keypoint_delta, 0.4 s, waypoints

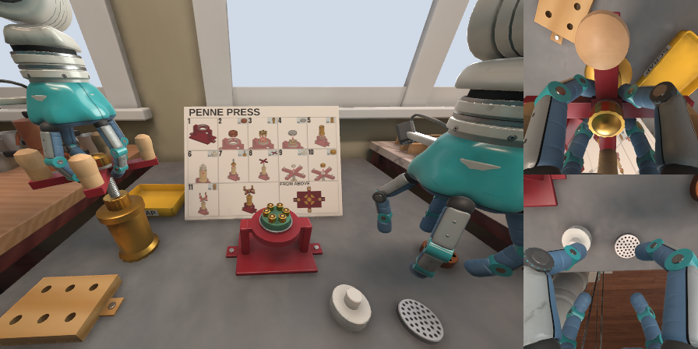R 192 166 143, 1 100 1, 72 0 -70, 66, tips 0 -39 123, 39 0 123, 0 40 123, -40 0 123. L -257 127 254, 1 100 0, -97 1 22, 29, tips 0 19 122, 23 0 122, 0 -23 122, -19 0 122. Base. Head 0 28. Camera 308, 0 47 88, 100 0 0

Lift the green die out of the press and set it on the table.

R366493579497500502503500496t500501500i500500500m500500500r500500500 L500497500514501497485501503t502473482i453495450m505547450r537492471 B500500500
